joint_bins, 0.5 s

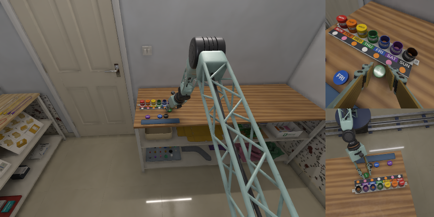R joints 0 66 82 90 13 -110, 1110 73 32, 53 23 -82, 39 -92 0, 42. Torso joints 208. Camera 66 205 870, 78 -5 -62, -6 -100 0

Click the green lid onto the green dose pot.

127 122 128 106 128 152 46 128
